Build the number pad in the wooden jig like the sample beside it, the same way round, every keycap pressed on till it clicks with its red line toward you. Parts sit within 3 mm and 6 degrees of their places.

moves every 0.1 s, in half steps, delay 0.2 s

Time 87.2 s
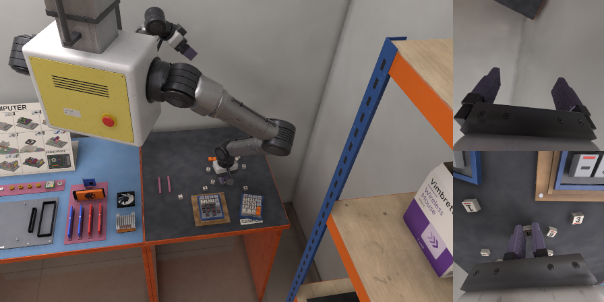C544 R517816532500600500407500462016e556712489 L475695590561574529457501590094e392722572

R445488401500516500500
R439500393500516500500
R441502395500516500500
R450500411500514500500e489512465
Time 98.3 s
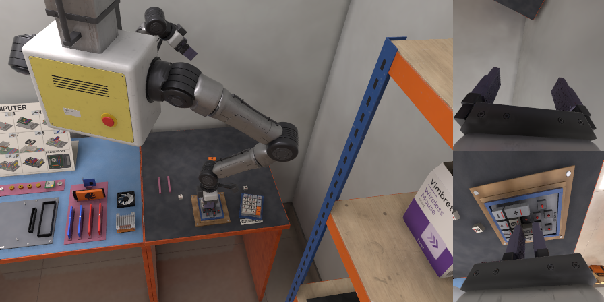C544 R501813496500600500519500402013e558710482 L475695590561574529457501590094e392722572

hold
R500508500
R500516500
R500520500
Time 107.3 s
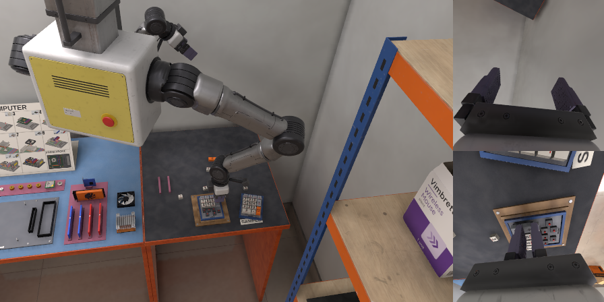C544 R513811503500600500521500402018e562702483 L475695590561574529457501590094e392722573

R577504564500494500500
R574510563
R562518553500496500500
R547524541
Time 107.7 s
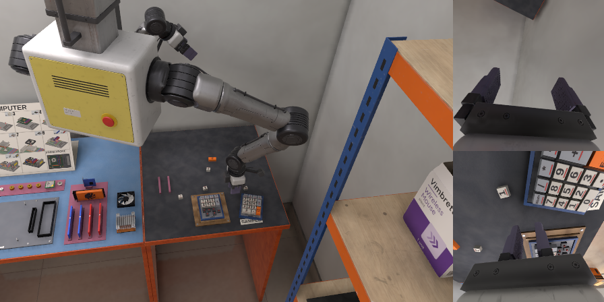C544 R531811518500600500525500403025e565696489 L475695590561574529457501590094e392722572

R530522525
R516516514500498500500
hold
hold
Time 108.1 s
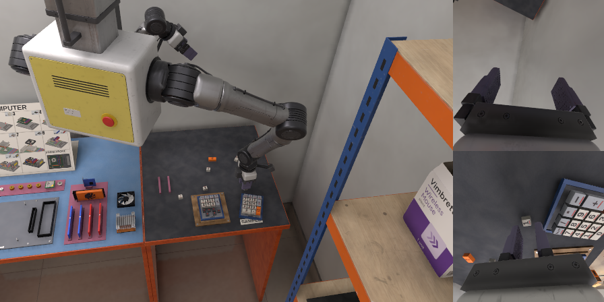C544 R540815526500600500526500404025e564697493 L475695590561574529457501590094e392722572

hold
hold
hold
R500516500
R500528500
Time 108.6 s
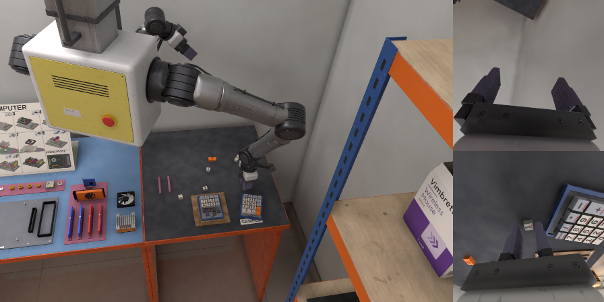C544 R540816526500600500527500404025e563698494 L475695590561574529457501590094e392722572

R498524499
R500512500501500498487
hold
R500502500500500500500
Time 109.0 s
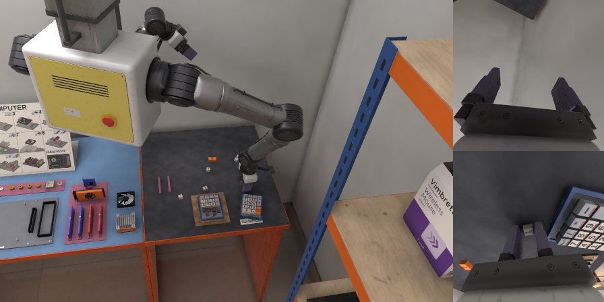C544 R540820526500600500527500404025e562701495 L475695590561574529457501590094e392722572

hold
hold
hold
hold
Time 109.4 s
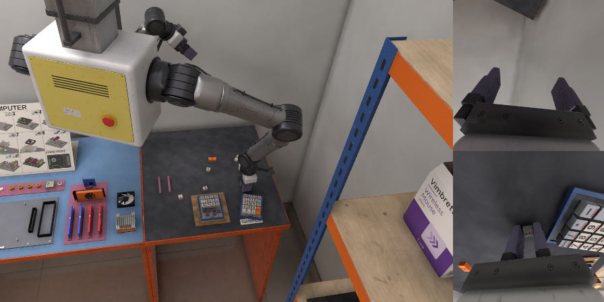C544 R540820526500600500527500404016e562701496 L475695590561574529457501590094e392722572

R500496500500500500495
R500490500
R500478500
R497468497
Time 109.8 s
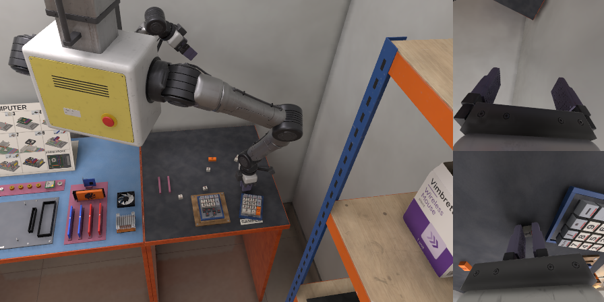C544 R540819526500600500527500404016e562701495 L475695590561574529457501590094e392722572

R477456482
R452450461500502500500
R428466439500504500500
R411488425500506500500
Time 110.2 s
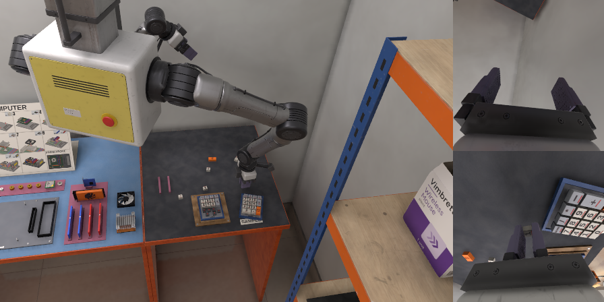C544 R537812524500600500527500404016e564697492 L475695590561574529457501590094e392722572

R402502422500506500500
R401502420499506502500
R402502420499506502500
R406500422500506500500e479542487
